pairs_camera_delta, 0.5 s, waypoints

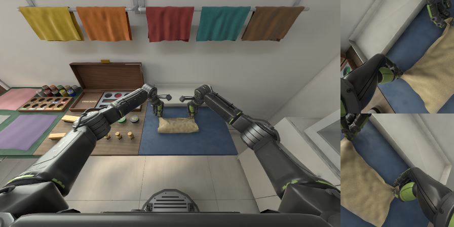R 139 17 753, 7 86 50, -21 -48 85, 5, tips 15 37 124, 22 55 125, 4 59 125, -12 59 122, -28 62 110. L -71 11 762, -4 88 48, -29 45 -84, 0, tips 15 -48 124, 24 -49 125, 5 -45 125, -13 -47 122, -28 -49 109. Base. Head 0 49. Camera 1404, 0 -66 -75

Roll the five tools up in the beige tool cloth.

R: position x=+1 y=-7 z=-7 rotation rx=+3.0 ry=-0.4 rz=+0.3 grip=+43 thumb thumb_x=+0 thumb_y=-22 thumb_z=+0 index index_x=-1 index_y=+24 index_z=+0 middle middle_x=+0 middle_y=+20 middle_z=+0 ring ring_x=+0 ring_y=+17 ring_z=+0 little little_x=+1 little_y=+19 little_z=+0 | L: position x=+0 y=+0 z=-1 rotation rx=-0.5 ry=+3.2 rz=-1.8 grip=+1 thumb thumb_x=+2 thumb_y=-19 thumb_z=-8 index index_x=-5 index_y=+12 index_z=-5 middle middle_x=+0 middle_y=+4 middle_z=-2 ring ring_x=+0 ring_y=+0 ring_z=+0 little little_x=+0 little_y=+0 little_z=+0
